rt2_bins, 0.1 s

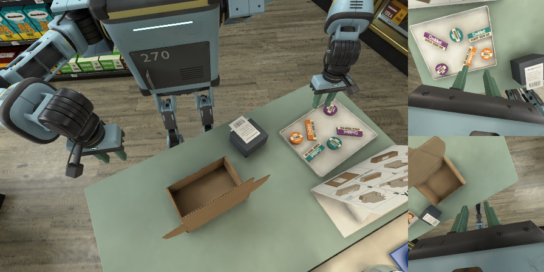R 442 -170 1159, 0 1 -100, 0 -100 -1, 35. L 259 515 988, 17 1 -98, 0 -100 -1, 35. Base. Camera 709 74 1703, -47 0 -88, 12 99 -7

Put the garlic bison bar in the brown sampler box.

0 128 128 128 128 128 128 173 129 133 125 128 128 137 173 128 128 128
